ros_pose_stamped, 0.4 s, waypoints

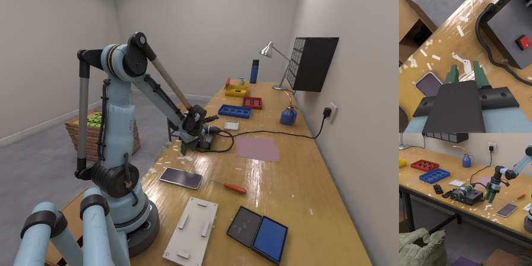R 277 236 51, -9 33 -94, 96 27 1, 38. Camera 40 -359 493, 39 78 -49, 90 -45 0
pose: {position: {x: 0.2768, y: 0.2356, z: 0.0508}, orientation: {x: -0.594, y: -0.785, z: -0.108, w: 0.138}}
gripper: {position: 0.0379}

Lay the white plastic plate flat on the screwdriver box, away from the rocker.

pose: {position: {x: 0.2774, y: 0.2354, z: 0.0443}, orientation: {x: -0.595, y: -0.784, z: -0.107, w: 0.136}}
